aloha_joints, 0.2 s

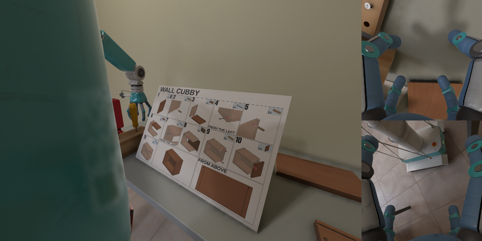R joints 21 68 -26 81 113 -97 67, 352 -417 94, -29 63 -72, 37 -62 -69, 126, tips 0 -72 123, 72 0 123, 0 72 123, -72 0 123. L joints 43 104 -86 72 123 -55 -118, 268 742 99, 1 1 -100, -7 100 1, 81, tips 0 51 124, 43 0 123, 0 -44 123, -43 0 123. Torso joints 502. Base. Head 59 21. Camera 123 80 316, 48 81 -35, 86 -51 0
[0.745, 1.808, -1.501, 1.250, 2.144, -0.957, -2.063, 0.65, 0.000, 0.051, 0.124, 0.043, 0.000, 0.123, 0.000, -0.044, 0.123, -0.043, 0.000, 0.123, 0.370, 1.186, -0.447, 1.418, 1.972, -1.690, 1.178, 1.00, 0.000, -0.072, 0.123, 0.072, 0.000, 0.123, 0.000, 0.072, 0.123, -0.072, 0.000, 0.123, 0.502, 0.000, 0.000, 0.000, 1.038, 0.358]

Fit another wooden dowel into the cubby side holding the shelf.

[0.719, 1.840, -1.515, 1.282, 2.168, -0.928, -1.930, 0.50, 0.000, 0.042, 0.124, 0.030, 0.000, 0.123, 0.000, -0.032, 0.123, -0.031, 0.000, 0.123, 0.370, 1.186, -0.447, 1.418, 1.972, -1.690, 1.178, 1.00, 0.000, -0.073, 0.123, 0.072, 0.000, 0.123, 0.000, 0.071, 0.123, -0.072, 0.000, 0.123, 0.502, 0.000, 0.000, 0.000, 1.036, 0.359]
